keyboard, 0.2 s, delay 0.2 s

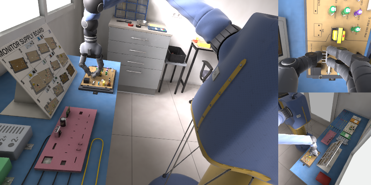R -183 473 877, 6 100 0, 100 -6 3, 6, tips 0 -15 176, 15 13 178, -15 14 178. Camera 531, 9 53 84, 99 -17 0

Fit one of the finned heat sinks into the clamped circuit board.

> f1 x6
